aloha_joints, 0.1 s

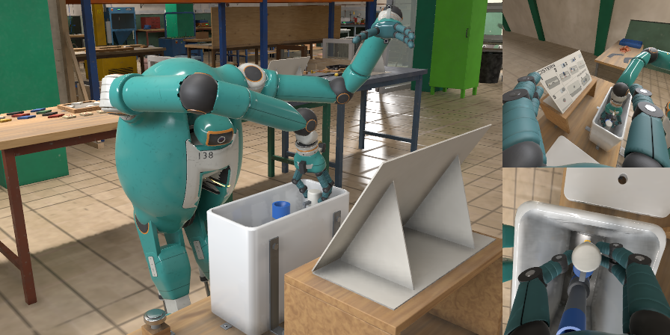R joints 106 23 -95 85 -71 54 -117, 412 130 271, -7 30 -95, 97 23 0, 30, tips 0 -25 144, 12 22 146, -12 23 147. L joints 54 68 18 87 -63 85 -116, 482 325 687, 47 -85 -24, -87 -49 1, 126, tips 0 75 145, 12 -74 147, -12 -74 147. Torso joints 478. Base. Camera 1304 -938 774, -70 65 -29, 68 73 -2
[0.947, 1.187, 0.307, 1.518, -1.101, 1.483, -2.031, 1.00, 0.000, 0.075, 0.145, 0.012, -0.074, 0.147, -0.012, -0.074, 0.147, 1.858, 0.403, -1.656, 1.481, -1.238, 0.937, -2.034, 0.24, 0.000, -0.025, 0.144, 0.012, 0.022, 0.146, -0.012, 0.023, 0.147, 0.478, 0.000, 0.000, 0.000]

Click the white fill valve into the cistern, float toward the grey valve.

[0.948, 1.187, 0.306, 1.516, -1.101, 1.483, -2.032, 1.00, 0.000, 0.075, 0.145, 0.012, -0.074, 0.147, -0.012, -0.074, 0.147, 1.841, 0.386, -1.668, 1.464, -1.250, 0.931, -2.036, 0.12, 0.000, 0.009, 0.128, 0.012, -0.006, 0.134, -0.012, -0.006, 0.134, 0.478, 0.000, 0.000, 0.000]
